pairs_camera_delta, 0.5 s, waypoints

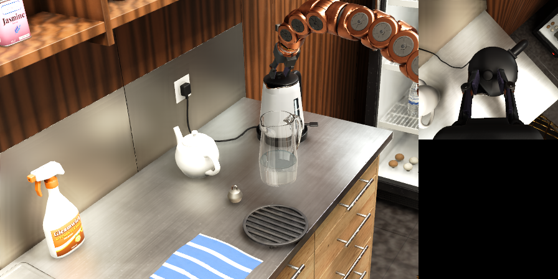R 235 -223 1878, -9 50 86, 97 -17 20, 38. Camera 991, -8 -87 -49

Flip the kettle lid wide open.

position x=+0 y=+0 z=+0 grip=-38
